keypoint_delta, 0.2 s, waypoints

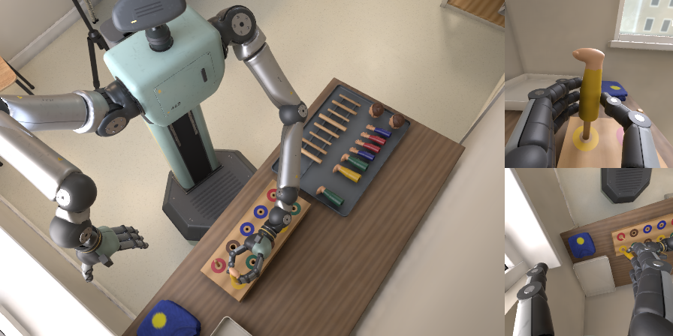R -405 992 249, 0 100 0, 77 0 64, 126, tips 0 -75 145, 23 74 147, 0 74 147, -23 74 147. L -133 1317 271, -60 -1 -80, -80 2 60, 27, tips 0 24 145, 23 -19 147, 0 -20 146, -23 -21 146. Base. Camera 1454, -6 90 44, 100 6 0

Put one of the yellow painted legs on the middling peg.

R500500500i500500500m500500500r500500500 L500501500512500492489501509t500489497i500505499m500507498r500505499 B500500500
